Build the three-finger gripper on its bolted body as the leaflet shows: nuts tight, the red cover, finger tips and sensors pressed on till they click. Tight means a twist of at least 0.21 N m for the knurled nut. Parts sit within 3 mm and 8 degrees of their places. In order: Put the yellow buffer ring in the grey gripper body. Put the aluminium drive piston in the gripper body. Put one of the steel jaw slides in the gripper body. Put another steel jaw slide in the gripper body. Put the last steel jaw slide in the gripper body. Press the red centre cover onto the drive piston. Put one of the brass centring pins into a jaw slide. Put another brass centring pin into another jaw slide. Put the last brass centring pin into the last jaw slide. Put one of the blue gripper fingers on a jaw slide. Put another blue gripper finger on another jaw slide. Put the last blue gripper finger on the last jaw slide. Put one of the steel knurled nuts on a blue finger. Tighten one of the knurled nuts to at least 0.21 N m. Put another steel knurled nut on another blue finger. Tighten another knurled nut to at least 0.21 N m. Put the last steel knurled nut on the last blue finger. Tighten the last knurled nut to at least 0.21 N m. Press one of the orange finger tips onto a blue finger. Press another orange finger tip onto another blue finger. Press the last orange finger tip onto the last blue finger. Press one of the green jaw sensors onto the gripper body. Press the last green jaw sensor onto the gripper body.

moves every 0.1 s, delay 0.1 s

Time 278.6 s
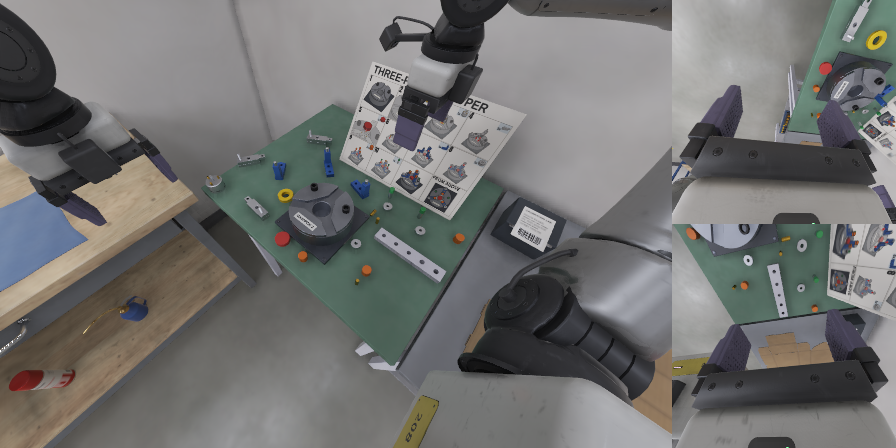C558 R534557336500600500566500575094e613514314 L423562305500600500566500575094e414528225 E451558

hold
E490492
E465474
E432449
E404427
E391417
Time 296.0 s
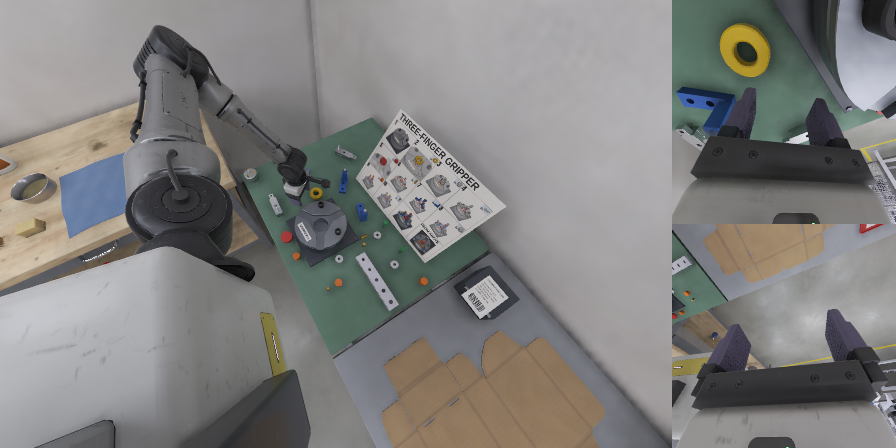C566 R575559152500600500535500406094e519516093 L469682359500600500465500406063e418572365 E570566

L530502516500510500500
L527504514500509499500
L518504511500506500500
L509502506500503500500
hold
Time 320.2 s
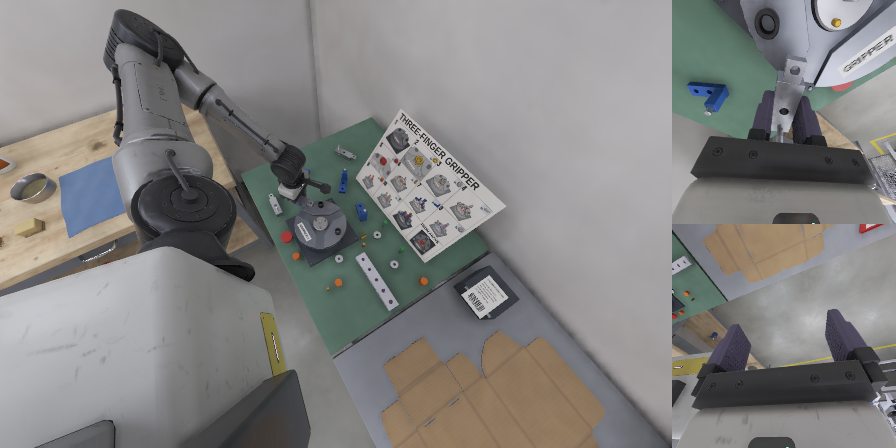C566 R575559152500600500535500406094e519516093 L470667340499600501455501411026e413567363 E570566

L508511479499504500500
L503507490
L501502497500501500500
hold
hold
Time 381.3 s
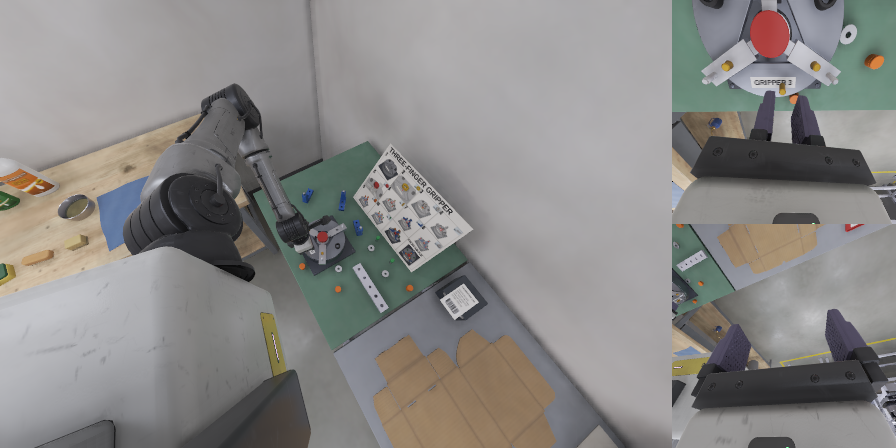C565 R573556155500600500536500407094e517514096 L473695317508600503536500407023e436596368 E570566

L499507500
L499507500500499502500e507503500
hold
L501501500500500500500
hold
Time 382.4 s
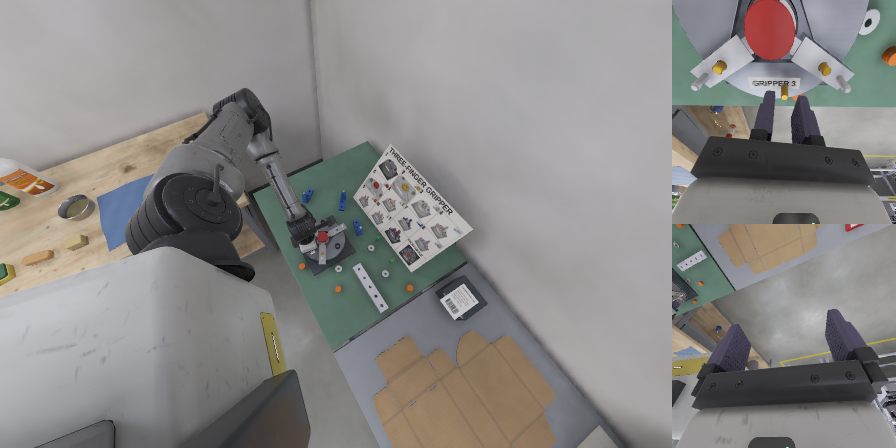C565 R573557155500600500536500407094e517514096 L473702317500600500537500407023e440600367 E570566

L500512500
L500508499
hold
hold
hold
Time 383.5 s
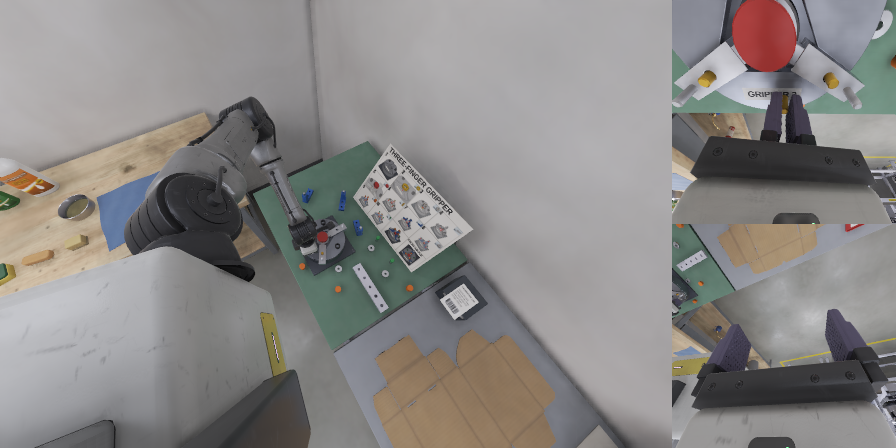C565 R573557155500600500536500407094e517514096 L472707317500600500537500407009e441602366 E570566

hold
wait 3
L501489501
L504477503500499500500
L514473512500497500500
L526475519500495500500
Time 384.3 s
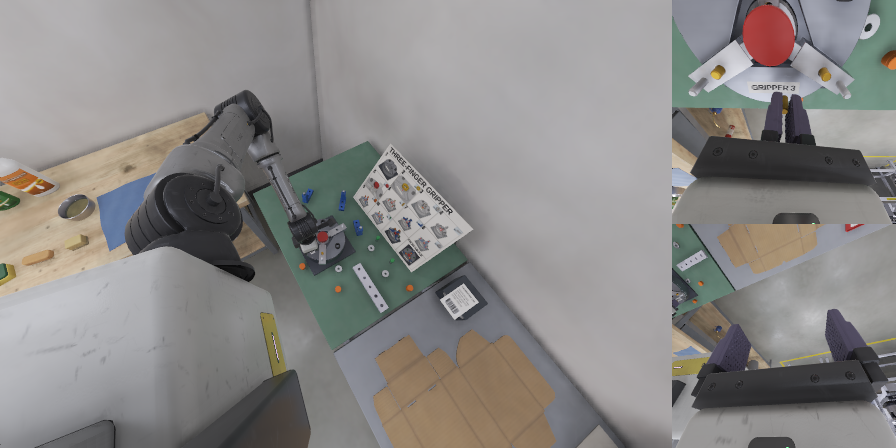C565 R573557155500600500536500407094e517514096 L474700318500600500538500407008e440599367 E570566

L536483526500494500500
L540493529500493500500
L539505529500493500500e519501501
L535513525500493500500e522506499
L525517518501495500500
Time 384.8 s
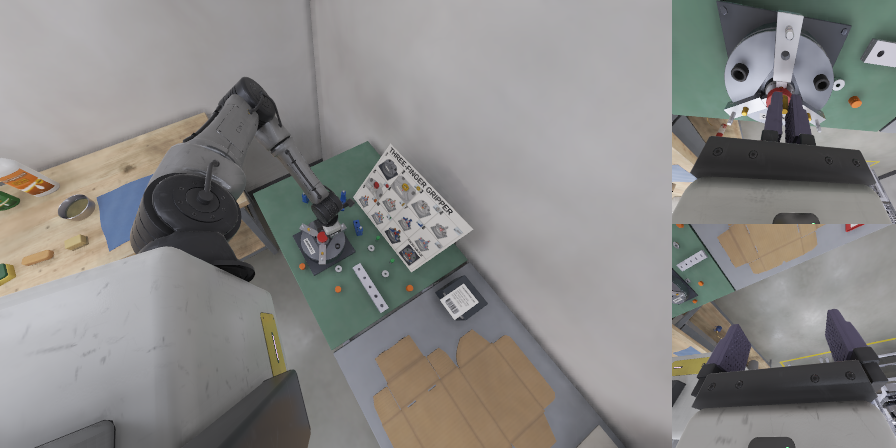C565 R573556155500600500536500407094e517514096 L495697335500600500550500414008e447594369 E570566

L515517511501497500500
L506511505
hold
hold
hold
L500503500
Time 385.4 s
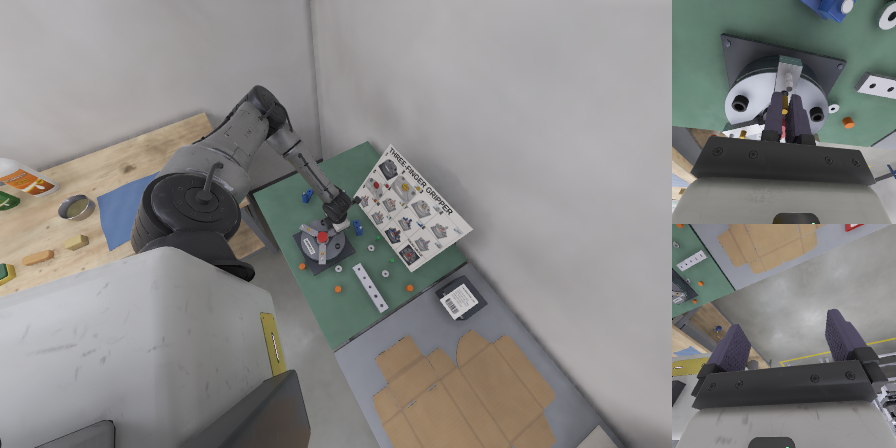C565 R573557155500600500536500407094e517514096 L499702338500600500552500415008e450598368 E570566

L500506500499500500500
L500507500
L500507500
L500508500
L500507500
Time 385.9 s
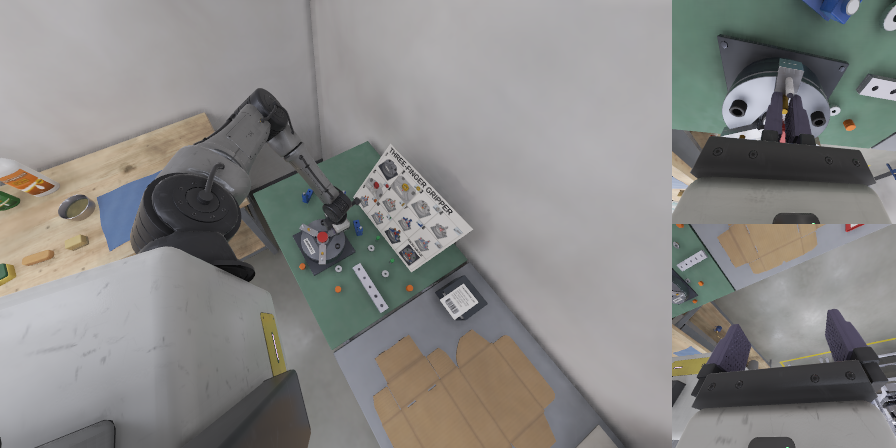C565 R573557155500600500536500407094e517514096 L499705338500600499553500415008e451599368 E570566

L500504500
hold
hold
L500500500500500500510
hold
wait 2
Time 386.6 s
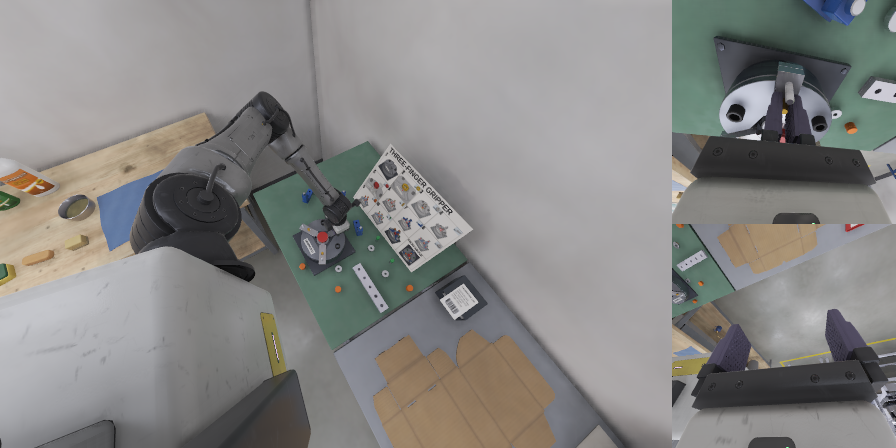C565 R573557155500600500536500407094e517514096 L499707338500600500552500415008e452601367 E570566

hold
hold
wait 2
L500489500500500500512
L502476500
L509467502500503500500
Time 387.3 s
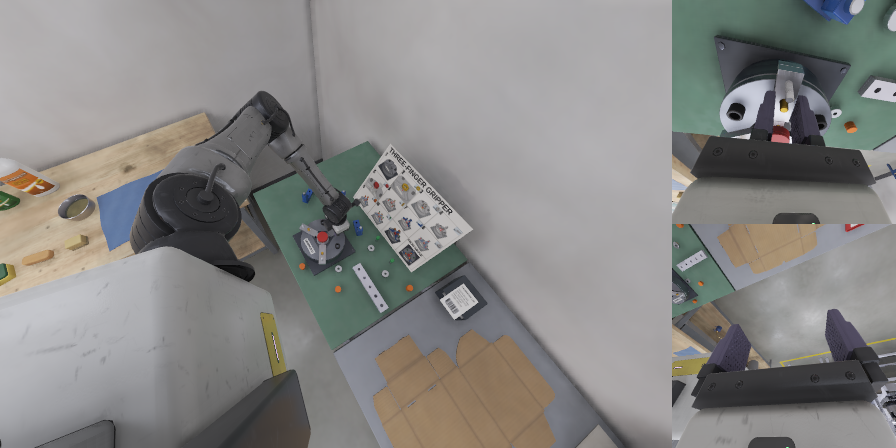C565 R573557155500600500536500407094e517514096 L499703337500600500553500415030e450598368 E570566

L517466503500506500500
L530484505500511500500
L540507507500515500500e532508496
L541523505500514500500
L534528505500512500500
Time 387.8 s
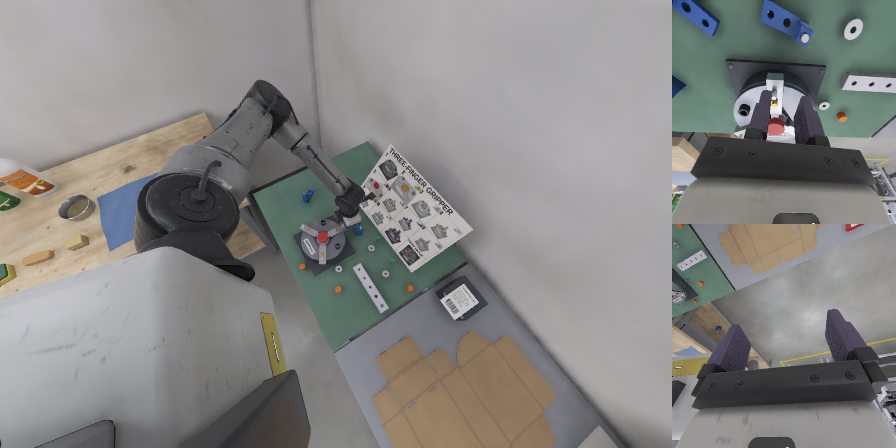C565 R573557155500600500536500407094e517514096 L511695340500600500538500408030e456596369 E570566

L523526503500509500500
L516520502500506499500
L508511502
hold
L500500500
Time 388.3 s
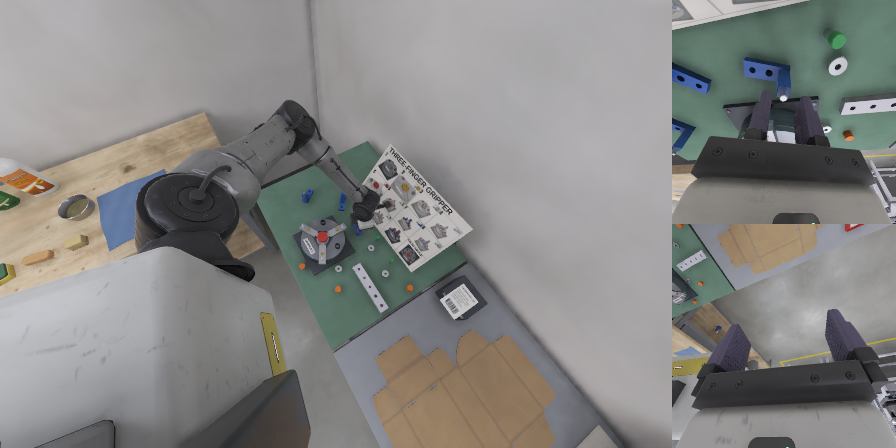C565 R573557155500600500536500407094e517514096 L523707342500600499524499403030e468604364 E570566

hold
hold
hold
L500509500500501501500
L500517500
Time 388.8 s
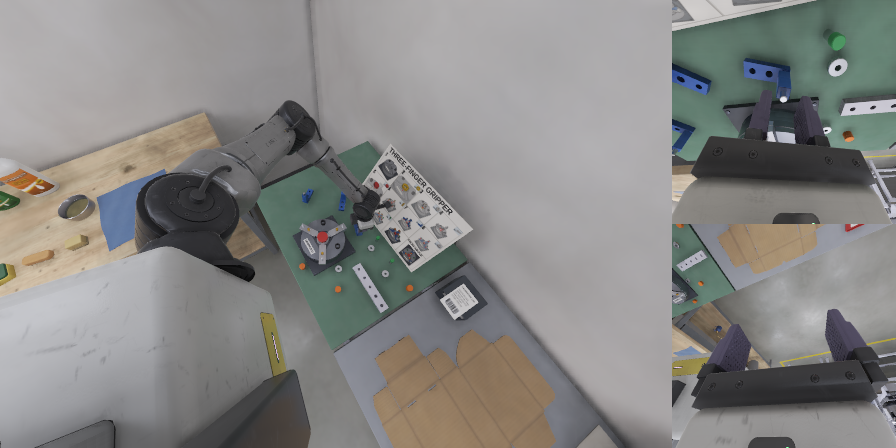C565 R573557155500600500536500407094e517514096 L523707342500600499524499403030e468604364 E570566

L500521499501501500500
L499520501
L500520500
L500519500e508511492
L500514500e507506495
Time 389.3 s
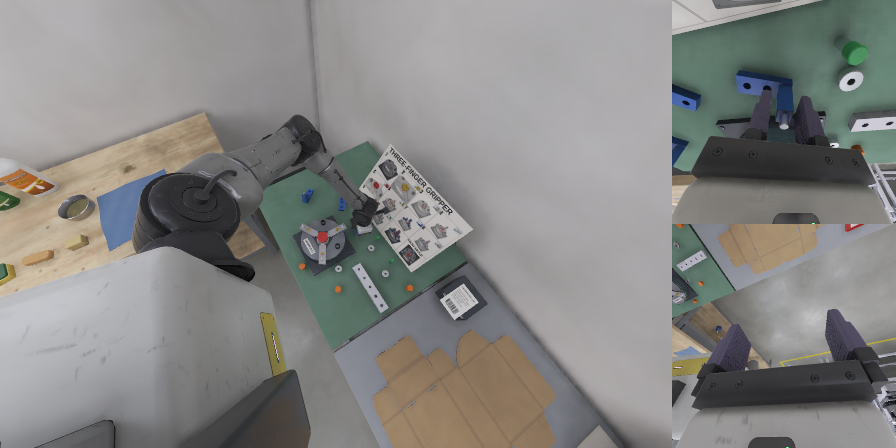C565 R573557155500600500536500407094e517514096 L523718342500600500523500403030e472610360 E570566

L500508501
hold
hold
L500500500
hold
L500500500500500500476
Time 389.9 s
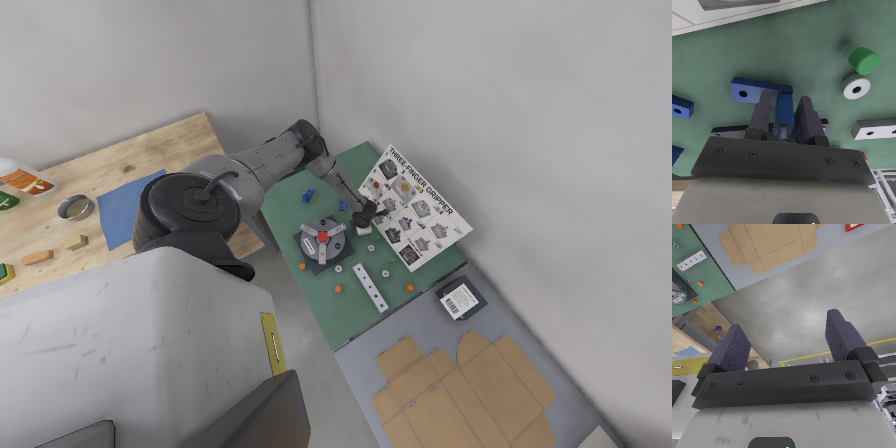C565 R573556155500600500536500407094e517514096 L523721342500600500523500403030e474612358 E570566

hold
hold
hold
hold
hold
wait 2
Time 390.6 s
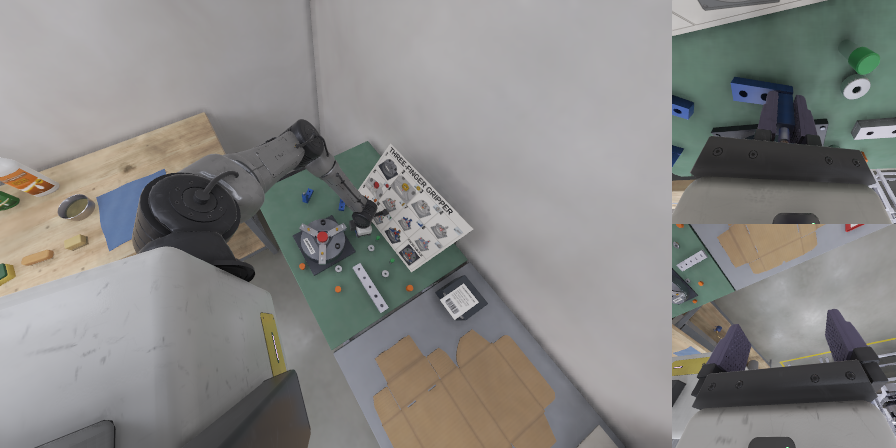C565 R573556155500600500536500407094e517514096 L523721342500600500523500403017e474612358 E570566

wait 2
L500489500
L499476500
L498464501500499500500
L495457500500497500500
L490452499500495500500
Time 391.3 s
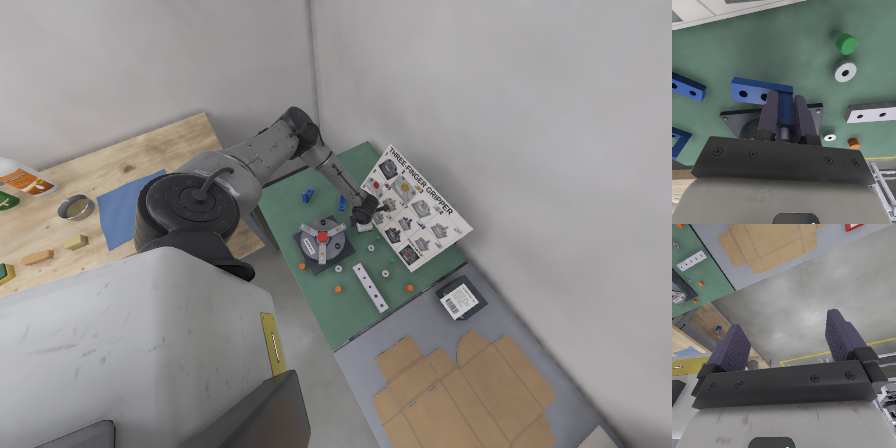C565 R573556155500600500536500407094e517514096 L522707342500600501525501403017e468604364 E570566

L484453498499492500500
L475458496499488500500e471472514
L466466495500483501500
L459480494500479501500
L454492493500477500500
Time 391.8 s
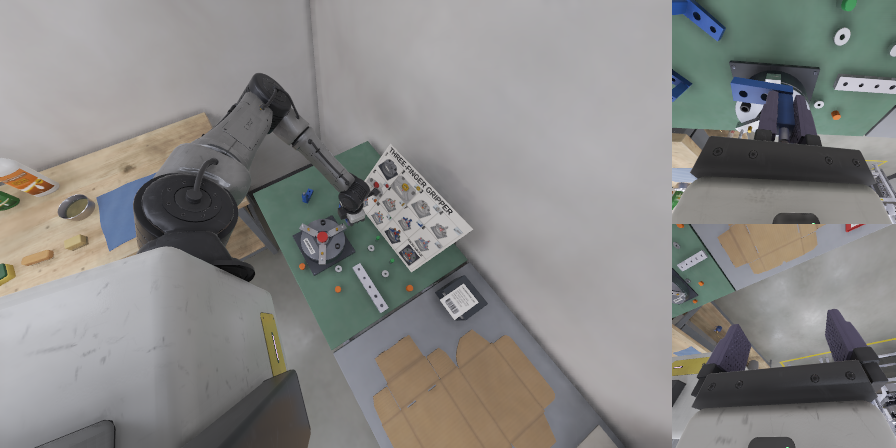C565 R573556155500600500536500407094e517514096 L510687340500600501546500411017e454592370 E570566

L452502493499477500500
L453508494499477501500
L455512494500478501500
L458512494500479500500
L466509495500483500500
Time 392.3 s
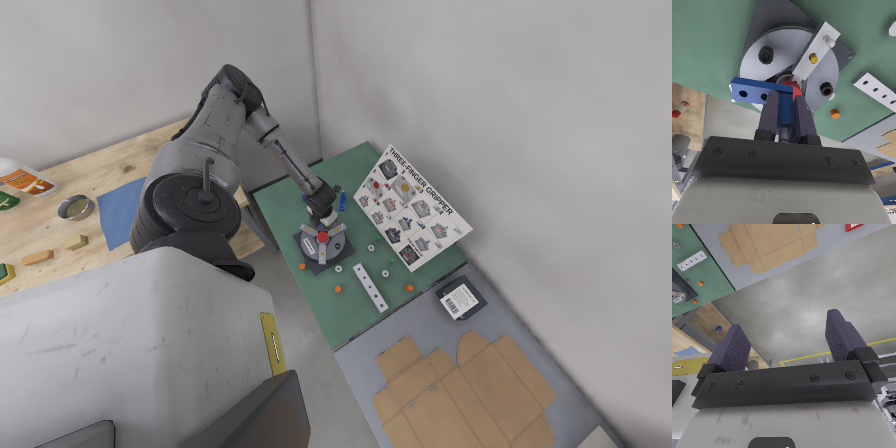C565 R573556155500600500536500407094e517514096 L482691335500600500581500442017e435587370 E570566

L476505497500488500500
L488502499500494500500
L496500500
hold
hold
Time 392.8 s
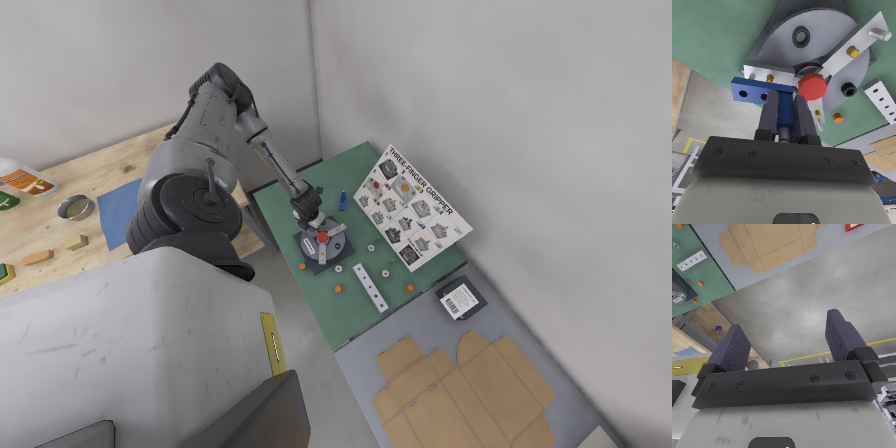C565 R573556155500600500536500407094e517514096 L476692335500600500587500451017e432586370 E570566

L501503499500500501500
L502506499
L501507499
L500508500
L500508500499500500500
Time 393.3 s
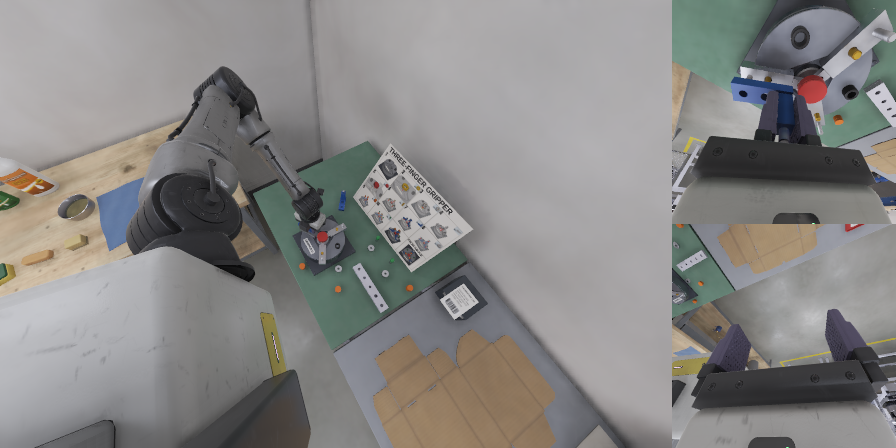C565 R573556155500600500536500407094e517514096 L476695334499600500587501452017e434589369 E570566

L500507500
L500507500
L500508500
L500508500
L499507500
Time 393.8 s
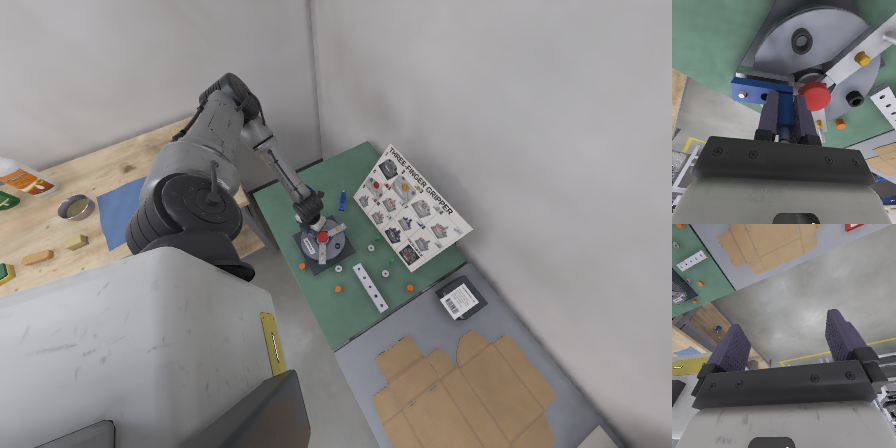C565 R573556155500600500536500407094e517514096 L476699334499600499587500452017e435591369 E570566

L500504500e505502500
hold
hold
hold
L499500500500500500510
hold
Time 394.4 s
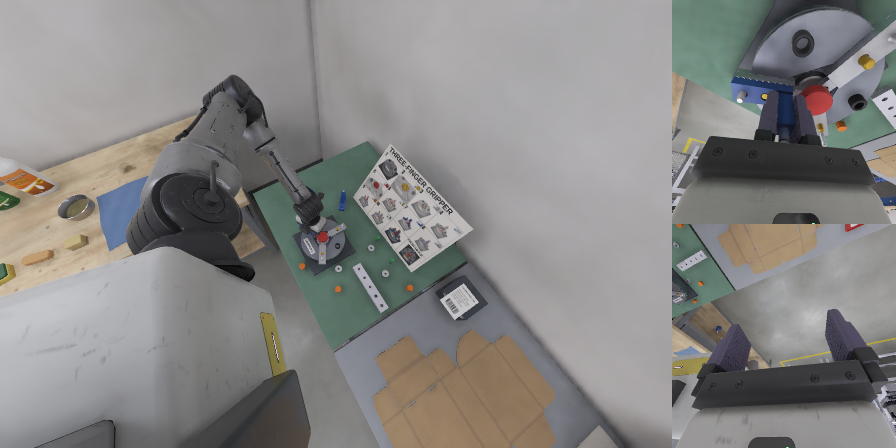C565 R573556155500600500536500407094e517514096 L476701334499600499587500451017e436592369 E570566

hold
hold
hold
hold
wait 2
L501490500500500500505
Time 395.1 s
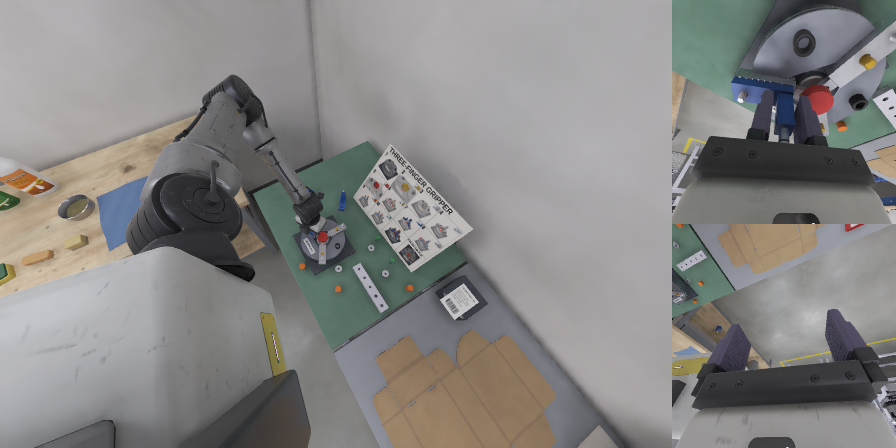C565 R573556155500600500536500407094e517514096 L476701334499600499587500452027e436592369 E570566

L500478501
L499468505
L497465509500499500500
L494471521500498500500
L491482534500497500500
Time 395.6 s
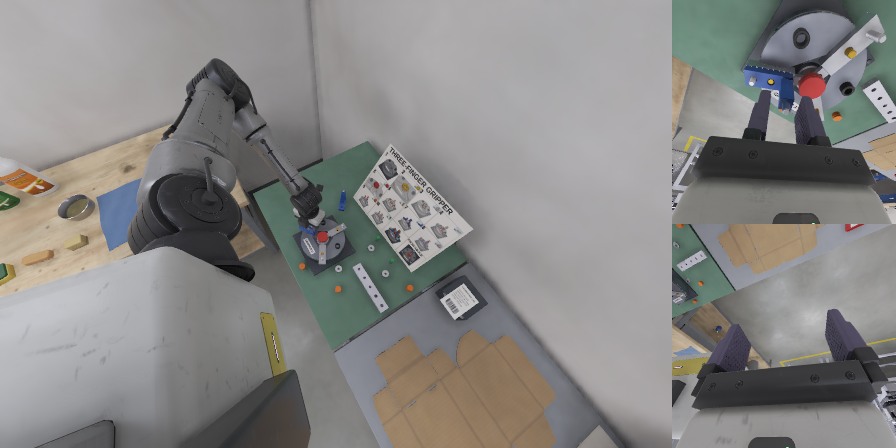C565 R573556155500600500536500407094e517514096 L475686337499600499588500452032e428580370 E570566

L490499540500496500500
L489513541501496500500
L489522539501496500500
L490525538500496500500
L490527537500497500500
